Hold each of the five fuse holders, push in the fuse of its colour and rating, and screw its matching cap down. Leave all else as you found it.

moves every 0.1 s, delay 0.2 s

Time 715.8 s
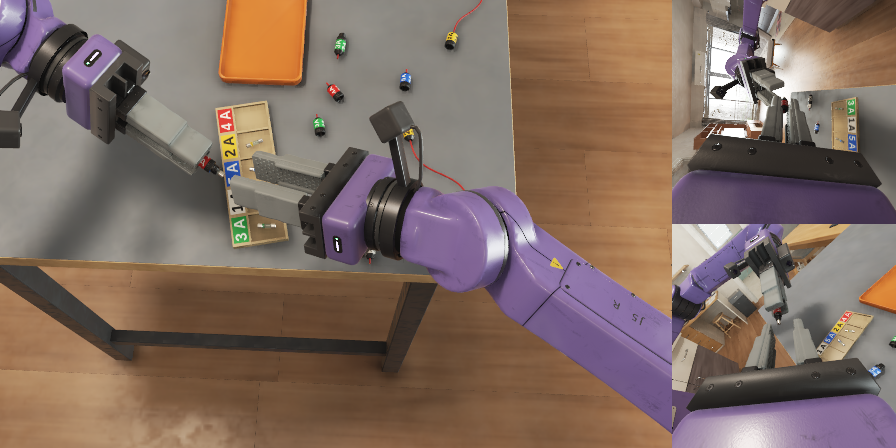C569 R481652320411528537546541579028e592643244 L470650323582529450470595506011e388630275

R519518532434535498500e485494536 L500500501463486523500
R516517534436541496500 L499500500454483529500
R514516536438545495500 L500500500448482532500
R512515537442550494500 L500500500445481534500
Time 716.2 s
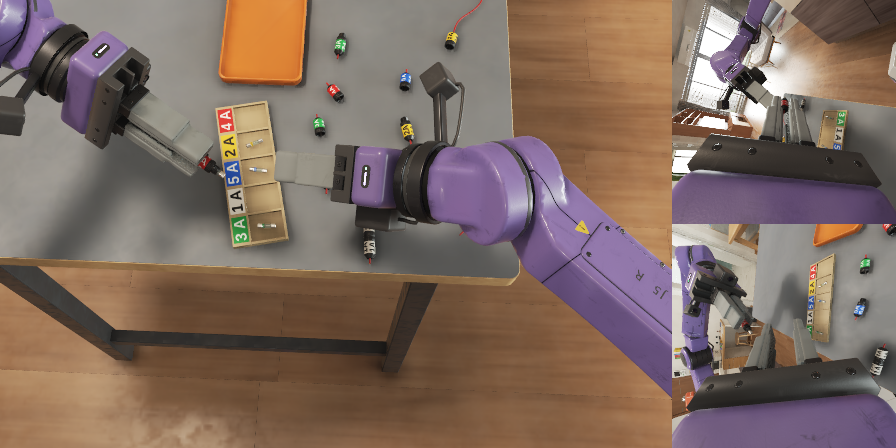C569 R490658327421553532560577521028e590641248 L470650323582529450457588481011e389629275

R510515538445554493500 L500500500444480534500
R509515538450558491500 L499500500444480535500
R508515539454560489500 L499500499443479535500
R507516539459563487500 L499500500443479535500
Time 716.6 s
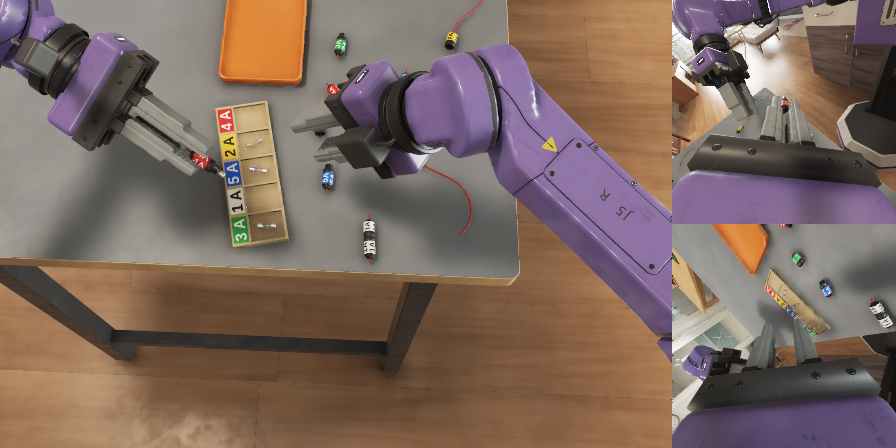C569 R494663337437574525557566451028e581636262 L470650323581529450442551436011e390626275

R506517540463565485500 L500500500444479535500
R505518540468567484500 L500500500448481533500
R505519540472568482500 L500500500453483529500
R504520538479565481500 L500500500463487523500
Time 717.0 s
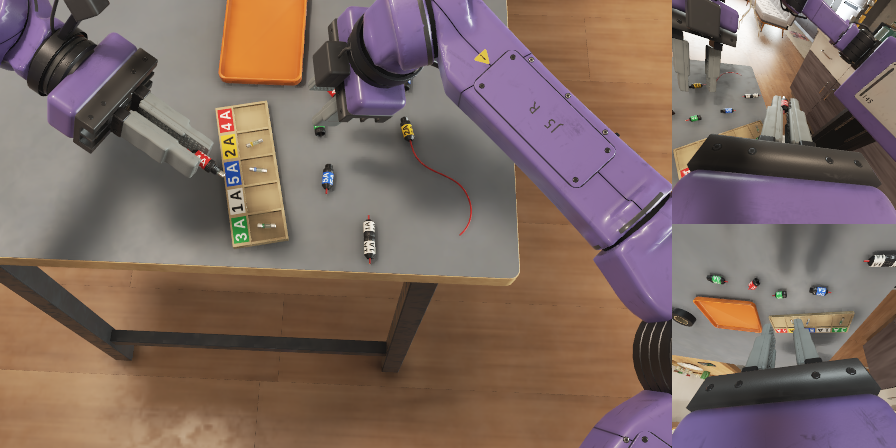C569 R497669350464592515503517401028e567629276 L470650323582529450457473414011e391624274

R503522534484558482500 L500500500473490517500
R501522525490544485500 L500499500484495510500
R501522516495529490500 L500499499492497505500
R500516509498515494500 L500500499
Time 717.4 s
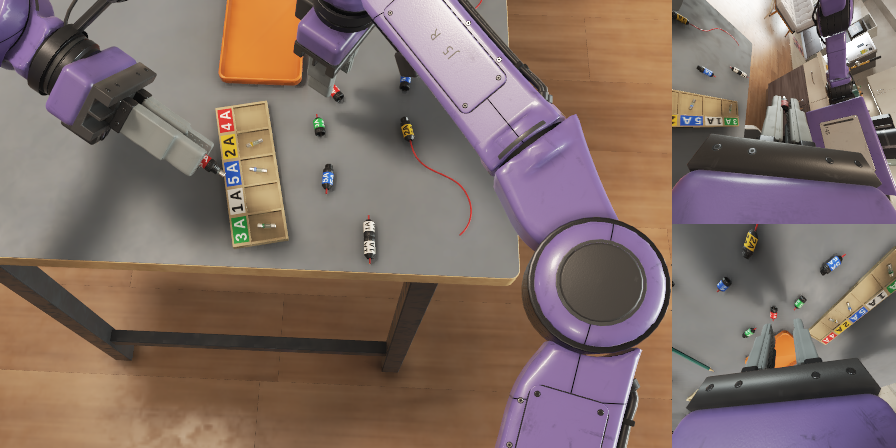C569 R498675363490599503438497422028e543626287 L470650323581530450484428432011e393622274

hold
L500500500
hold
R500501500
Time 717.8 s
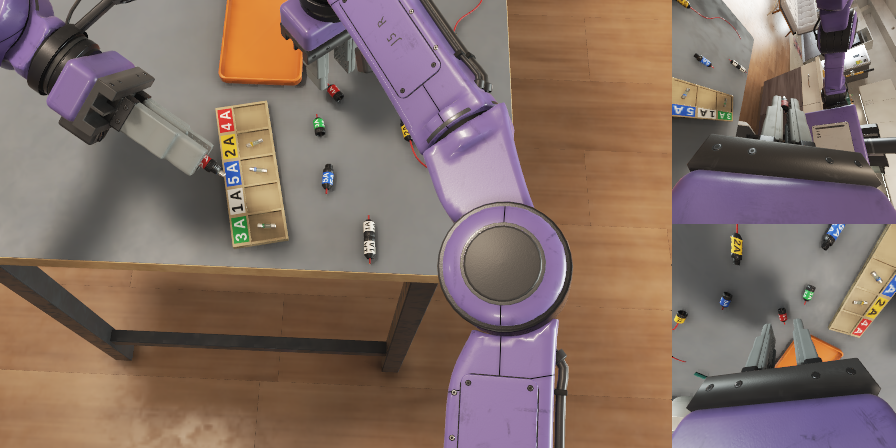C569 R499680367500600500420499440028e532628290 L470650323581530450489423437011e393622274

hold
hold
hold
hold
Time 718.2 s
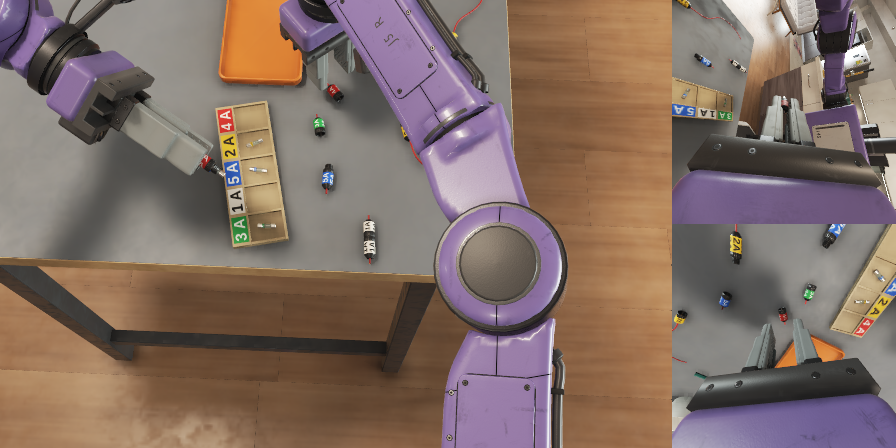C569 R499681367500600500420500440028e531629290 L470650323581530450489423437011e393622274

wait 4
R500504500500500500493
R500508500
R500513500
R500516500500499500500
R500517500
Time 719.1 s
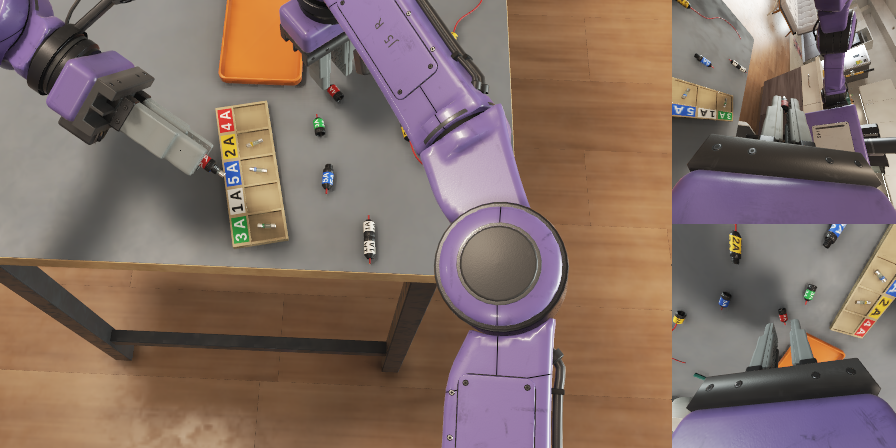C569 R499682367500600500420500440021e532629290 L469650323581530450489423437011e393622274

R500516500
R500514500
R500511500
hold
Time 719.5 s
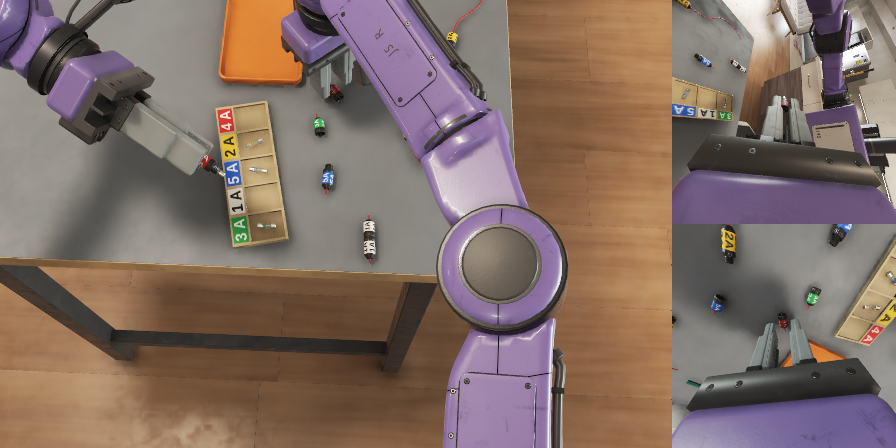C569 R499686367500600500420500440021e532631290 L470650323581530450489423437011e393622274

hold
hold
hold
R500500500500500500479
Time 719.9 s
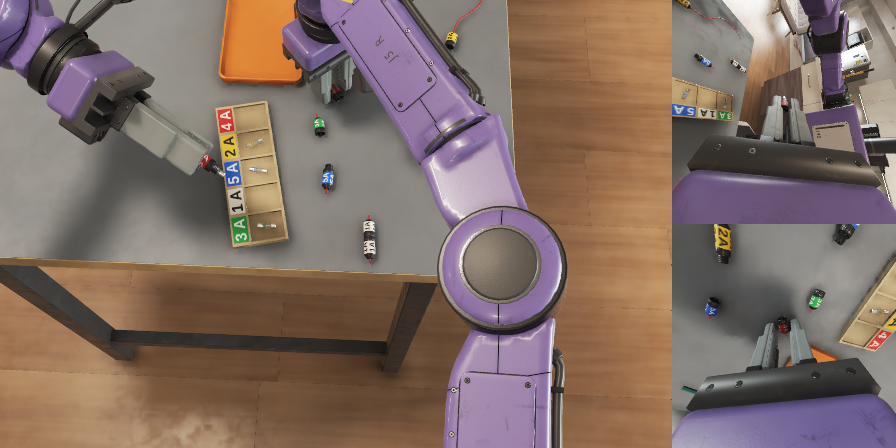C569 R499690367500600500420500439021e533633290 L470650323581530450489423437011e393622274

hold
hold
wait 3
R505491500501499500500
R511481499502497499500
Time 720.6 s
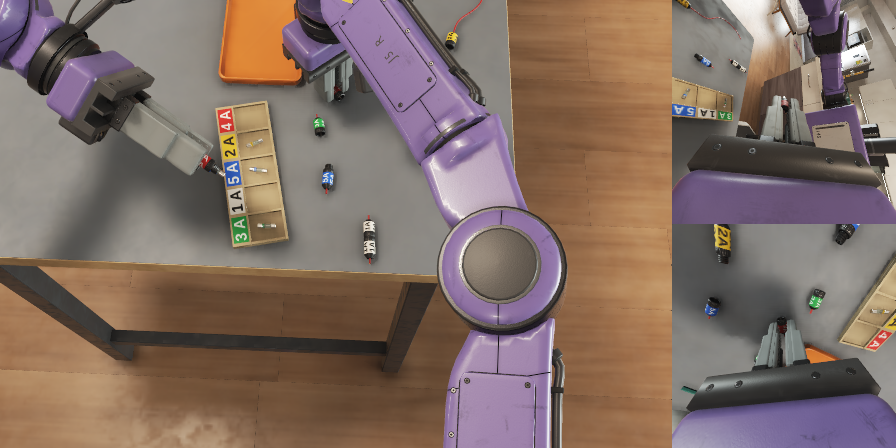C569 R499690367500600500420500439012e533633290 L470650323581530450489423437011e393622274

R519467493505486496500
R523458485509472492500
R521457475513456487500
R517462468515446482500
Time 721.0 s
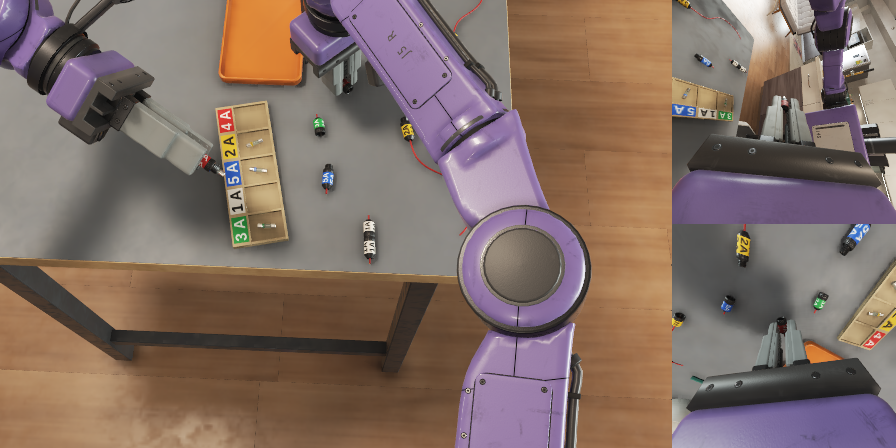C569 R502684366502600503425503434012e536630289 L469650323581530450489423437011e393622274

R510470463515440476500
R505475461514438471500e541476470
R501480461512438467500e531477472
R499482461510440463500
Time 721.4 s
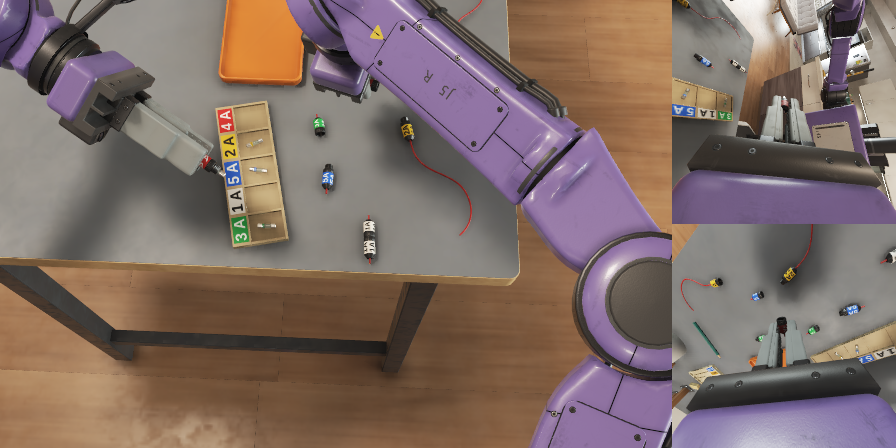C569 R507672357513596525475527407012e553619281 L470650323581530450489423437011e393622274

R497484462507443459500
R496486462506445455500
R494487462504449451500
R492488462502451448500
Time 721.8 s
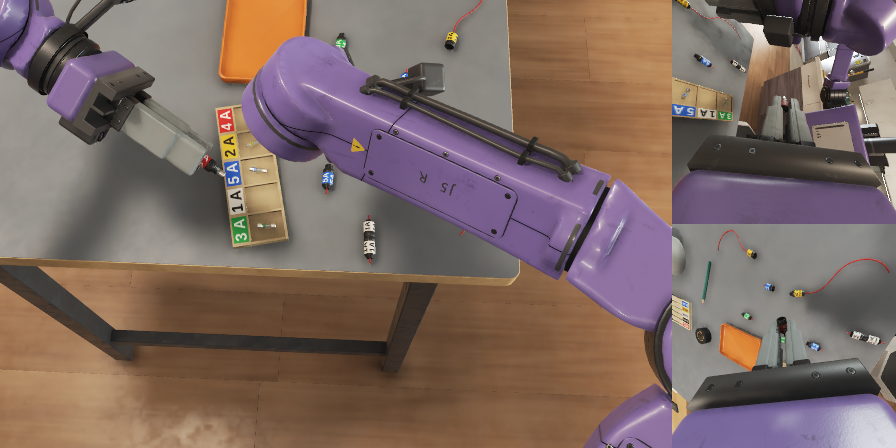C569 R507666345526584548547533418012e562612272 L470650323581530450489423437011e393622274

R490488463500456445500
R487488464499459442500
R485489464498463440500
R481489465497467438500
